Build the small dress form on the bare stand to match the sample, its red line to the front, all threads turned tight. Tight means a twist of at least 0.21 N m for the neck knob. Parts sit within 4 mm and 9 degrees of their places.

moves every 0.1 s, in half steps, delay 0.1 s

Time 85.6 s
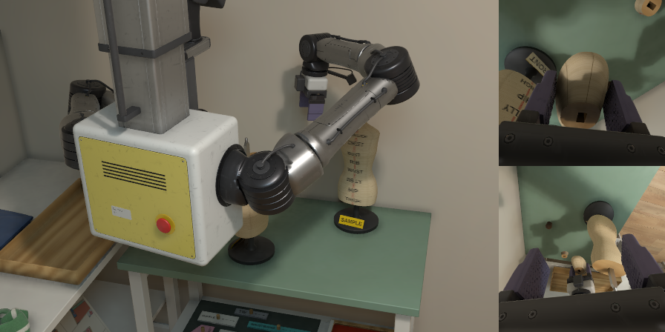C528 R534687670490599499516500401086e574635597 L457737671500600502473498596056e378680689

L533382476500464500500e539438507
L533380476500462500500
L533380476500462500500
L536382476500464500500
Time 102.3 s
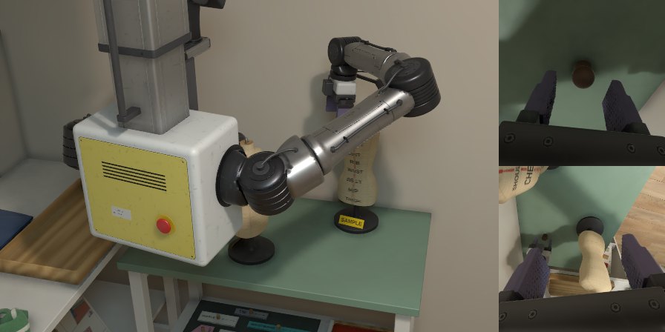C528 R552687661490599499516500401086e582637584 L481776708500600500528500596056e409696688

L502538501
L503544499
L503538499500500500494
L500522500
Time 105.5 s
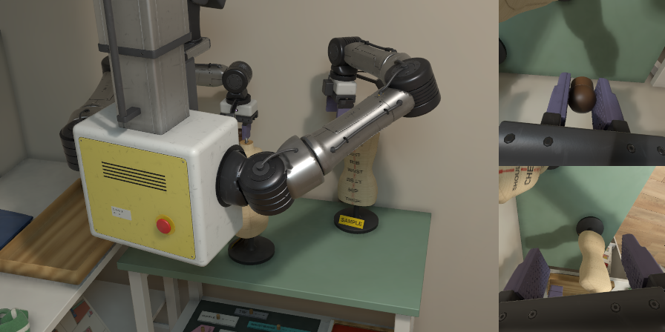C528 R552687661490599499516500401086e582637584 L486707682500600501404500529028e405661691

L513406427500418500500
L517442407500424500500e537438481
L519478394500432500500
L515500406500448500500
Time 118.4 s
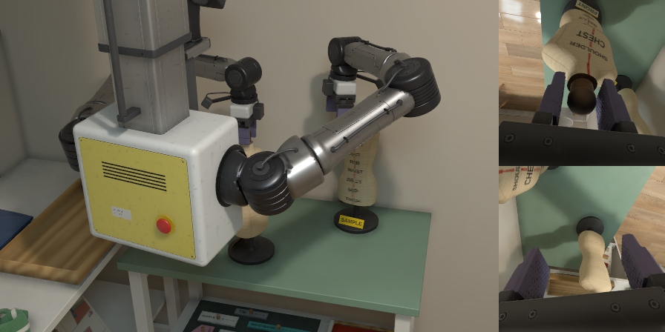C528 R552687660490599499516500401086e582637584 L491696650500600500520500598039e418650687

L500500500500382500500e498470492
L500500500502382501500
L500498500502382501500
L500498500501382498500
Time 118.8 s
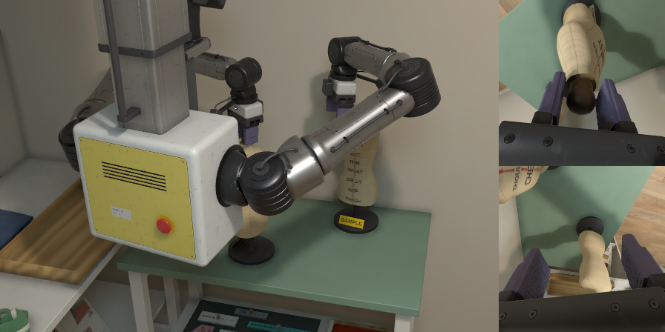C528 R552687661490599499516500401086e582637584 L491697650500600500436500577039e418644686

L500500500501382498500e497470491
L500500500500382500500
L500500500500382500500e499466487
L500500500501384498500e498456482
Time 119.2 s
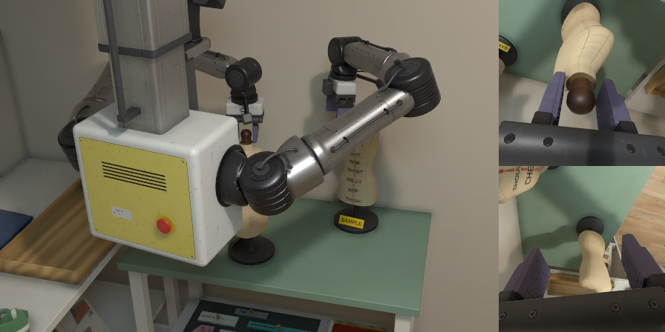C528 R552687661490599499516500401086e582637584 L491696650500600500400500499039e417638684

L500500500501394498500
L500500500500406500500e501466484
L500498500500426500494e505452475
L500498500500460500500
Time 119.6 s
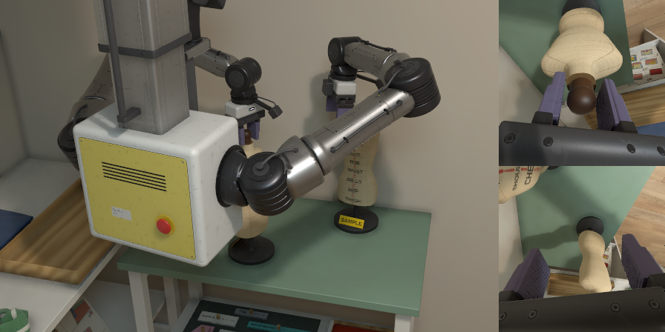C528 R552687661490599499516500401086e582637584 L491697650500600500431500427039e417630680

hold
L500502500500500500494
L500500500500502500494
L500500500500500500494
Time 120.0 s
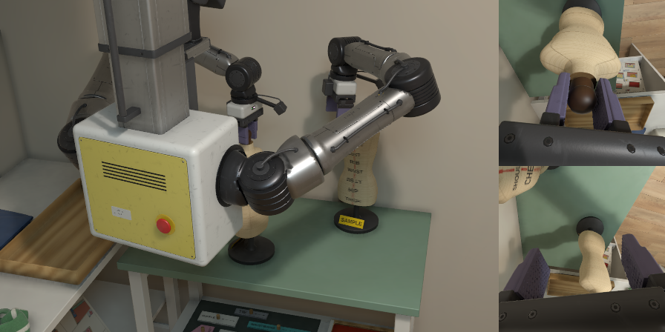C528 R552687661490599499516500401086e582637584 L491696650500600500445500416029e418626678

hold
L500500500500500500494
L500500500500520500500
L500500500500564500500e499516509
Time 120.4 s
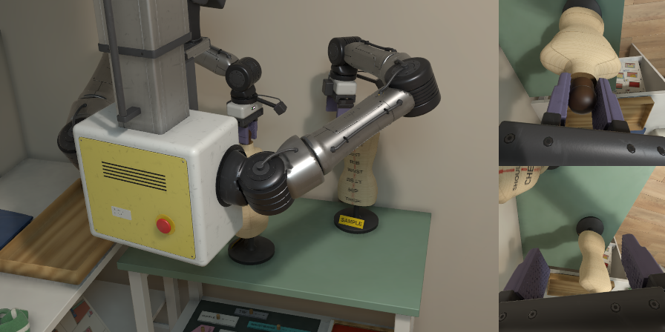C528 R552687661490599499516500401086e582637584 L491696650500600500445500416028e418626678

L500500500500600500500
L500500500500614500500
L500500500497616501500e496532517
L498500499497616501500
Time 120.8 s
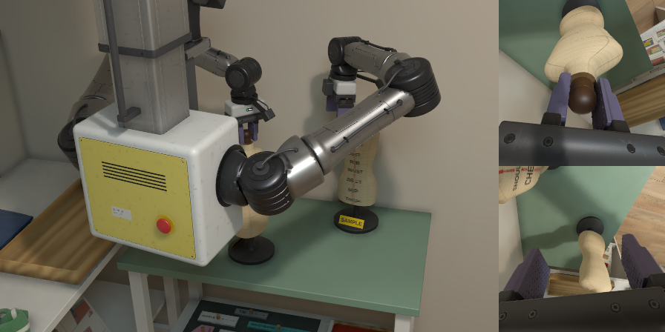C528 R552687661490599499516500401086e582637584 L491697651500600501406500466028e417632681

L498500499500616500500
L498500499500618500500
L498500499499618502500e500526510
L498500499499616502500
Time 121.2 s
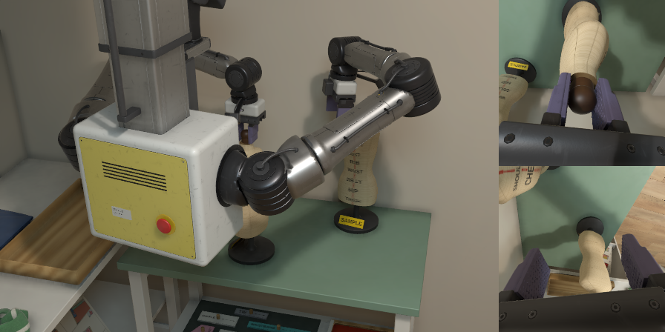C528 R552687661490599499516500401086e582637584 L491697651501600500414500550028e417639684

L498500499499616502500
L497500501499616502500e500522507
L497500501500616500500
L497500501500616500500
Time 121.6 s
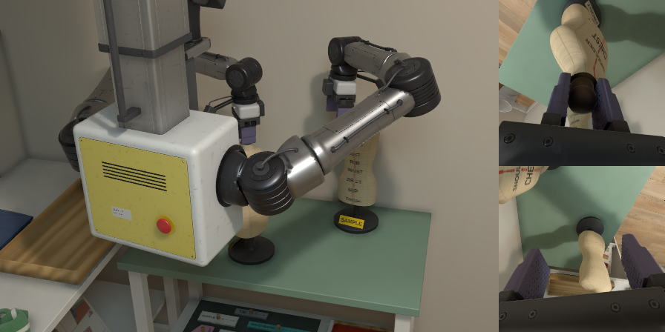C528 R552687660490599499516500401086e582637584 L491697650500600500484500599028e418644686

L497500501499616502500
L497500501499616502500e501522506
L497500501499616502500
L497500501499616502500
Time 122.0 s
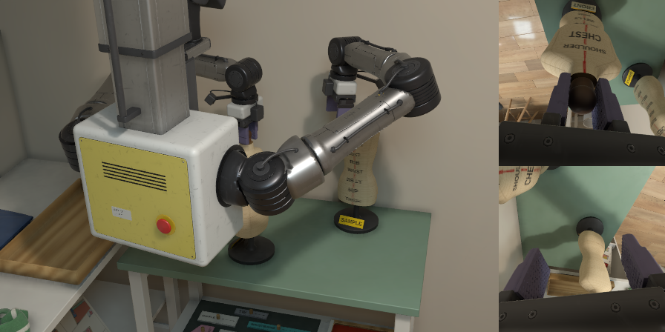C528 R552687660490599499516500401086e582637584 L491697650500600500565500576028e418650687

L499500502499616502500e502520504
L499500502499616502500
L499500502500618500500
L499500502500616500500e501516503
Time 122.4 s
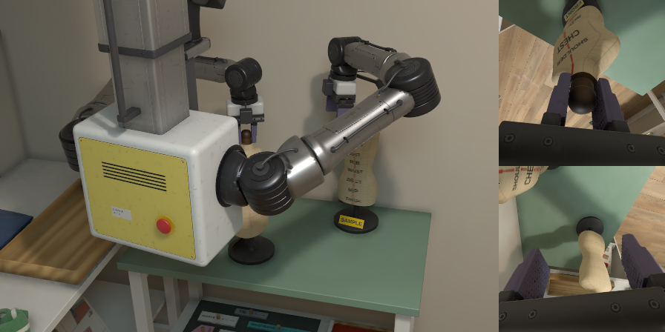C528 R552687660490599499516500401086e582637584 L491697650500600500600500499028e418655688

L499500502500616500500
L499500502500616500500
L501500503500616500500
L501500503500616500500e502512501
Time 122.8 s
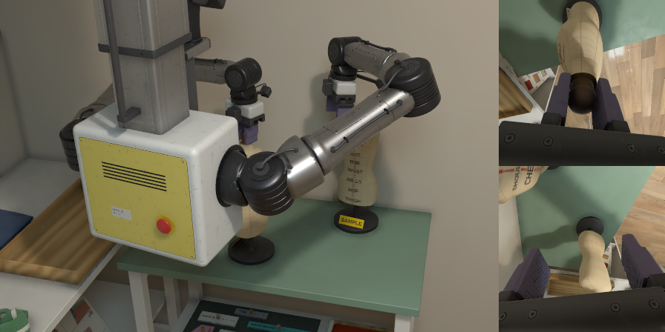C528 R552687660490599499516500401086e582637584 L491697650500600500563500422028e419659689

L502500501500598500500
L502500501500554500500
hold
hold
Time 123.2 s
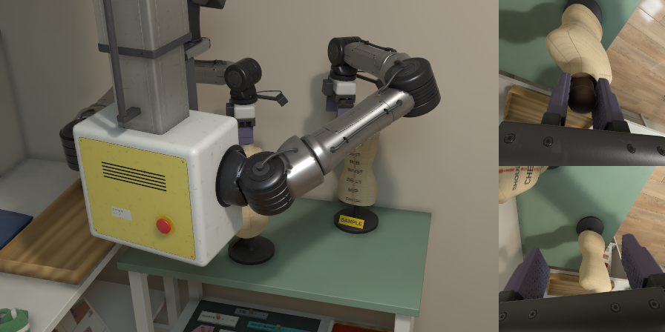C528 R552687660490599499516500401086e582637584 L491697650500600500501500400028e419661689

L500500500500500500511
hold
hold
hold
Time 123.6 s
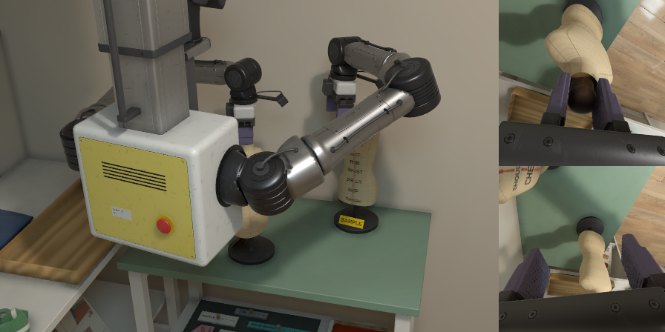C528 R552687661490599499516500401086e582637584 L491697650500600500500500400033e419661689

L500500500500496500500
L500500500500460500500
L500500500500412500500
L500500500500388500500e499480497
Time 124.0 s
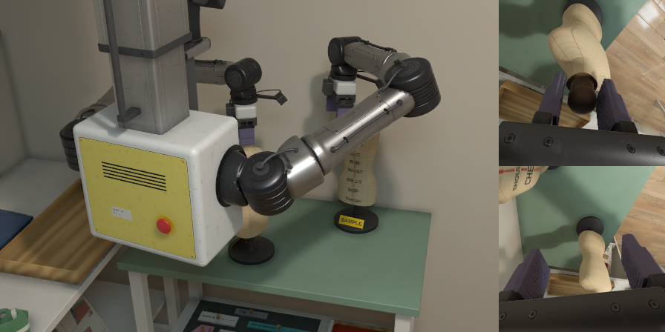C528 R552687661490599499516500401086e582637584 L491697650500600500521500402039e419661689

L500500500500382500500
L500498500500380500500
L500500500500382500500
L500500500500382500500e498476496
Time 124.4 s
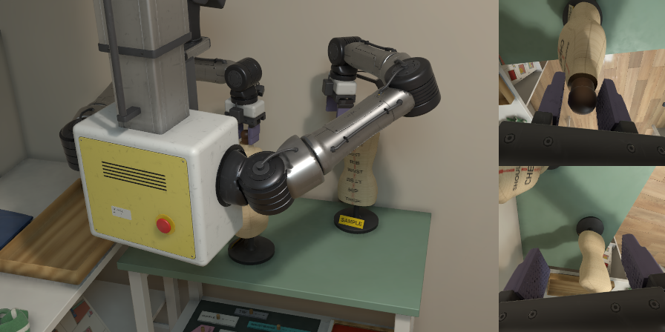C528 R552687661490599499516500401086e582637584 L491697650500600500589500455039e419657689

L500500500500382500500
L500500500502382501500
L500500500502382501500
L500500500501382498500e496474495
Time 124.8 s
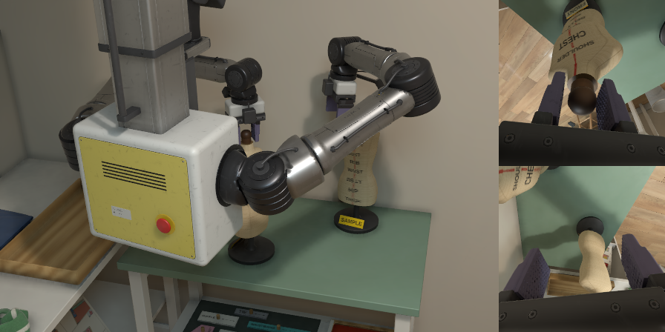C528 R552687661490599499516500401086e582637584 L491697650500600500591500541039e418653688

L500500500501382498500
L500498500500382500500
L500498500500380500500e497476493
L499500502500382500500
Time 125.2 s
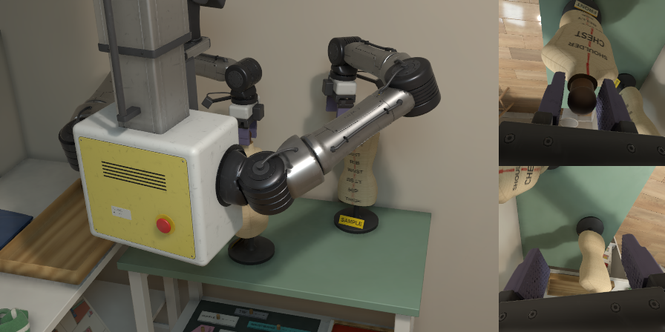C528 R552687660490599499516500401086e582637584 L491697650500600500526500597039e418648687

L500500500500382500500e498472492
L500500500500382500500
L500498500501382498500
L500500500501382498500e500470490
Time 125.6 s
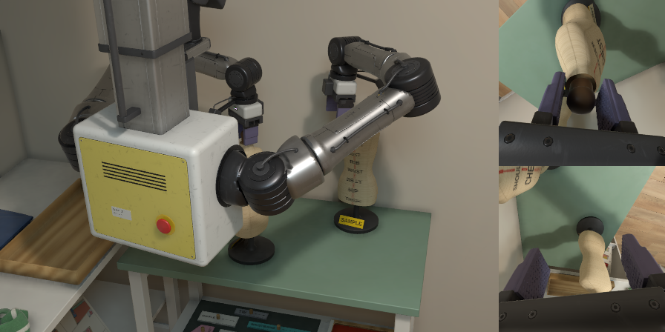C528 R552687661490599499516500401086e582637584 L491697650500600500441500580039e417642685

L500500500500382500500
L500500500500382500500
L500500500500382500500e500468486
L500500500500382500500
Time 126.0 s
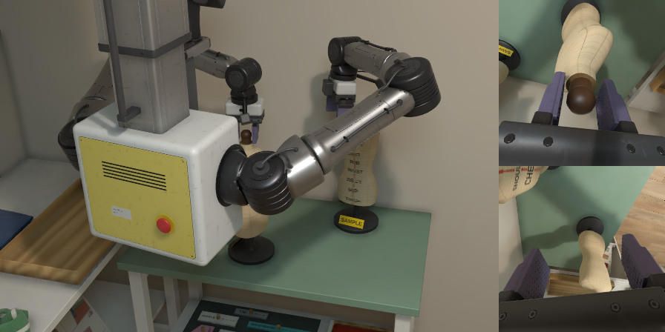C528 R552687661490599499516500401086e582637584 L491697650500600500400500504039e417636683

L500500500501384498500
L500498500501406498500
L500498500500434500500e502476487
L500500500500450500500
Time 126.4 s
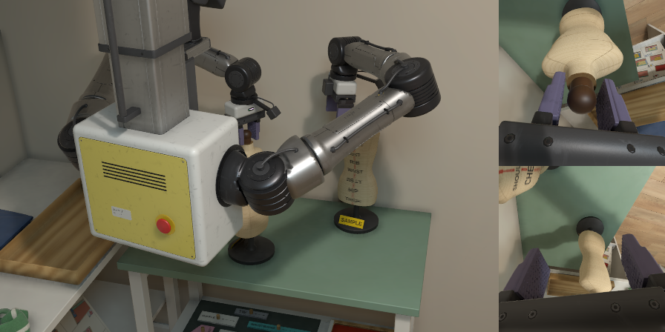C528 R552687661490599499516500401086e582637584 L491697650500600500425500434039e417630680

L500500500500454500500e505468482
L499500497499456502494e518414442
L500500500500470500500e520408431
L501498503501486498500
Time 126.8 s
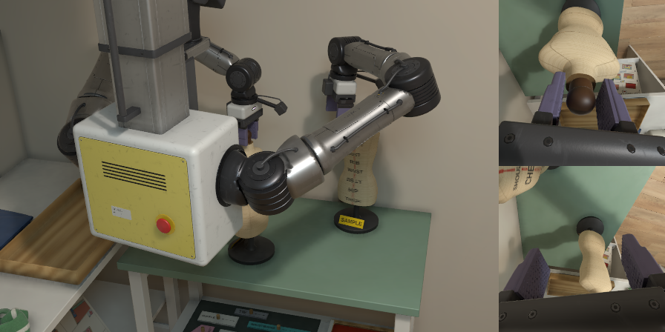C528 R552687661490599499516500401086e582637584 L491697650500600500451500413039e419619674

hold
L500498500500500500494
L500500500
L500500500500500500494
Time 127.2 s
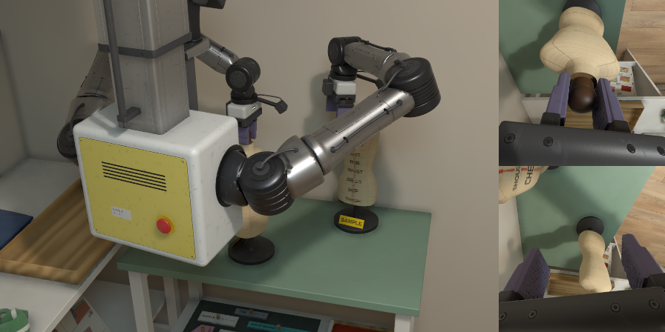C528 R552687661490599499516500401086e582637584 L491697650500600500454500411029e420614669

hold
L500500500500502500494
L500500500500536500500
L500500500500582500500e494528523
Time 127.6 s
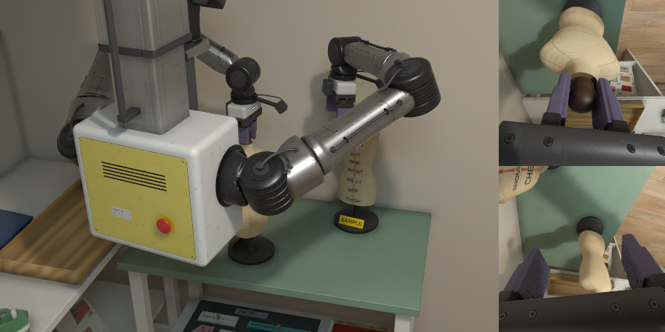C528 R552687661490599499516500401086e582637584 L491697650500600500451500413028e420614669

L500500500500608500500
L500500500500616500500
L500500500499616502500e494538527
L498500499499616502500
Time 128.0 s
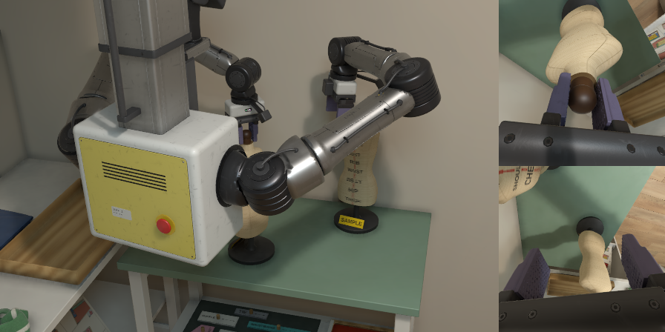C528 R552687661490599499516500401086e582637584 L491697651500600500403500475028e418621675

L498500499499616502500
L498500499499616502500e497536519
L498500499499618502500
L498500499499616502500e499532516
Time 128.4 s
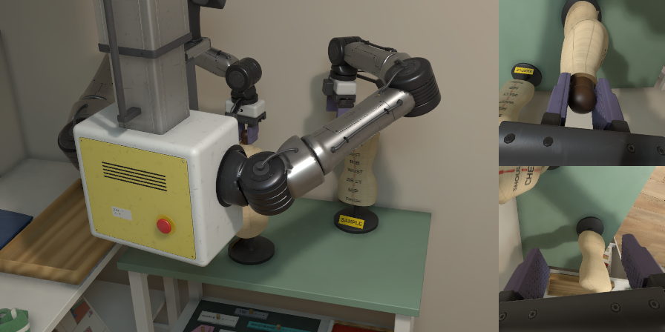C528 R552687661490599499516500401086e582637584 L491697651500600500419500559028e418630680

L498500499499616502500
L497500501499616502500e498530513
L496500499499616502500
L497500501499616502500e499528512
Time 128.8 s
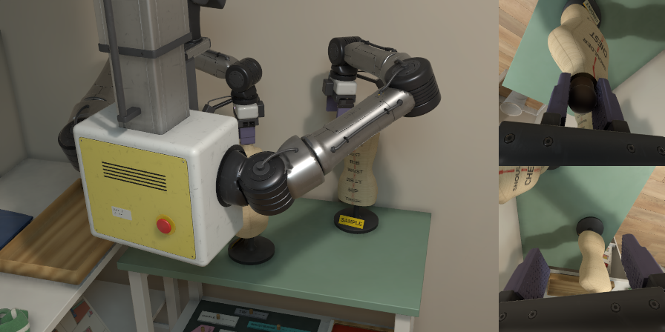C528 R552687660490599499516500401086e582637584 L491697650500600500493500600028e417637683

L497500501499616502500
L497500501499618502500e499526509
L497500501499616502500
L499500502499616502500
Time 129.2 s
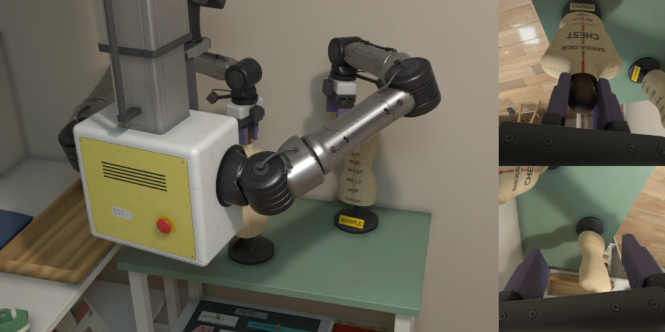C528 R552687660490599499516500401086e582637584 L491697650500600500572500569028e417643685

L499500502499616502500e500522507
L498500503499616502500
L498500503499616502500
L499500502499616502500e505520503
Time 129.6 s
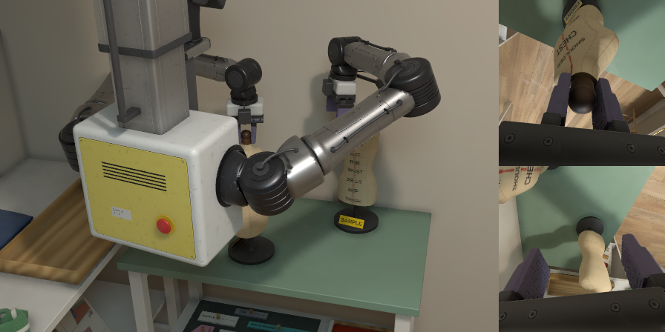C528 R552687660490599499516500401086e582637584 L491697650500600500599500488028e418648687

L501500503500616500500
L501500503500616500500
L501500503500616500500e503516502
L501500503500616500500
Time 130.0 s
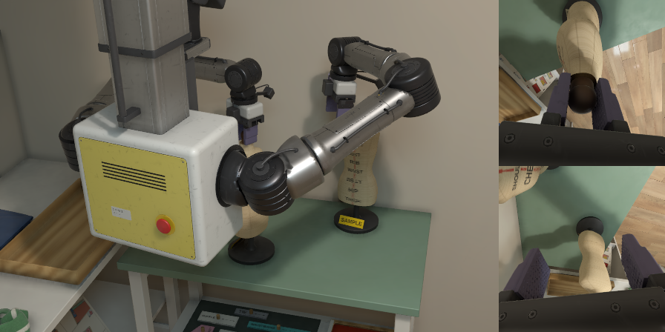C528 R552687660490599499516500401086e582637584 L491697650500600500555500416028e418654688

L502500501500582500500
L502500501500534500500
hold
hold
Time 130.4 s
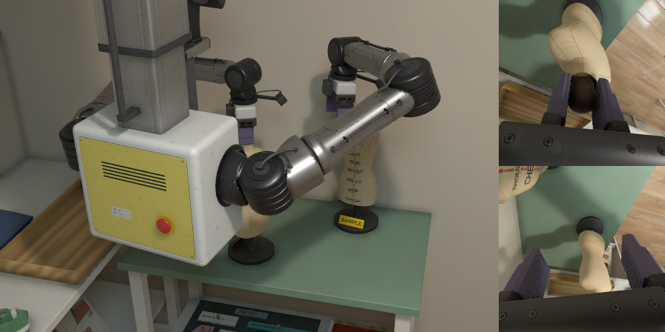C528 R552687660490599499516500401086e582637584 L490697650500600500510500400028e419656689

L502500501500500500511
hold
hold
hold
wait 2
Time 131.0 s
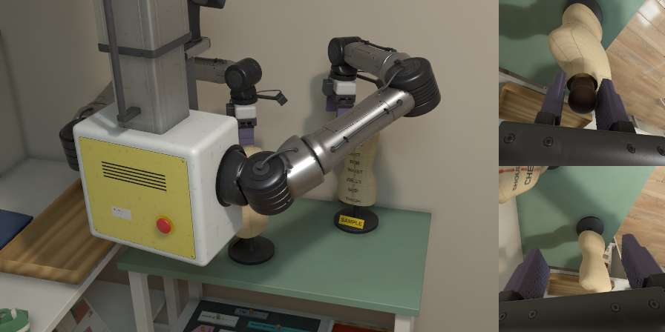C528 R552687661490599499516500401086e582637584 L491697651500600500510500400039e419656689

L500500500500484500500
L500500500500440500500
L500500500500400500500e498480496
L500500500500384500500
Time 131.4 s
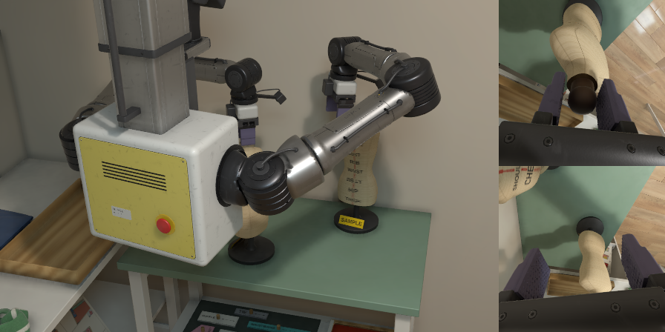C528 R552687661490599499516500401086e582637584 L491697651500600500529500404039e418656688

L500500500500382500500
L500500500500382500500e499474494
L500500500502380501500
L500498500502380501500
